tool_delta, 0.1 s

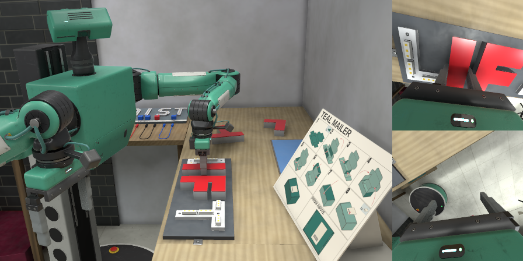R -260 384 603, 0 100 0, -36 0 -93, 110. L 4 557 1165, 1 100 0, -7 0 -100, 43. Base. Camera 606, -1 34 94, 100 4 0

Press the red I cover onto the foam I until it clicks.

R500500500500500500500 L500500510500500500490 B500500500
